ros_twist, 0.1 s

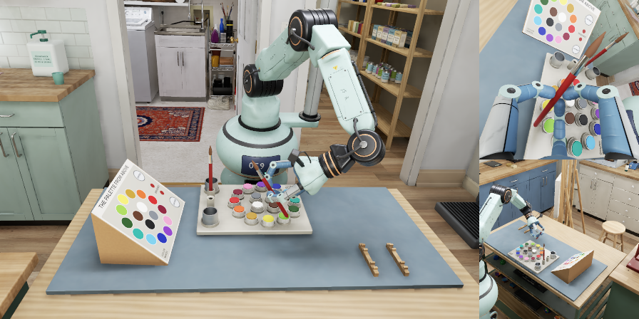R 497 -42 134, -19 -80 -56, -97 23 0, 12, tips 0 -15 132, 11 8 131, -12 7 132. Base. Camera 1213 -171 591, -89 7 -45, 6 100 3

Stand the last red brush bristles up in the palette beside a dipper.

twist: {linear: {x: -0.099, y: -0.180, z: 0.054}, angular: {x: -0.67, y: 0.20, z: -0.18}}
gripper: {position: 0.000}
thumb: {thumb_x: 0.000, thumb_y: 0.000, thumb_z: 0.000}
index: {index_x: 0.000, index_y: 0.000, index_z: 0.000}
middle: {middle_x: 0.000, middle_y: 0.000, middle_z: 0.000}
cmd_vel: {linear: {x: 0.000, y: 0.000}, angular: {z: 0.00}}
